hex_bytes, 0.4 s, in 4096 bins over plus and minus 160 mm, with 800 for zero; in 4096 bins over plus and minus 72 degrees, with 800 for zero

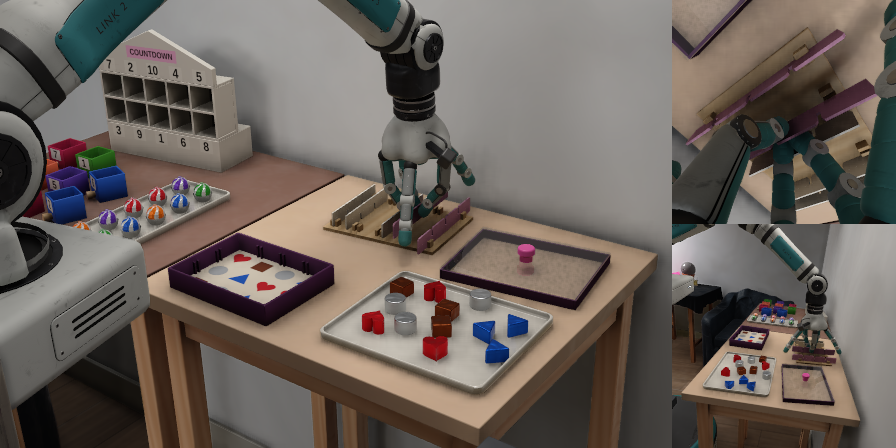R 100 570 1288, 4 100 6, -84 0 54, 2, tips 0 -7 146, 102 -33 138, 7 8 147, -7 8 147, -102 -33 138. Camera 613, -2 42 91, 100 4 0

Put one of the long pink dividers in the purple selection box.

A6595B67C8347FFAA0FFF8008008007F47FA802800800800800800800800800800
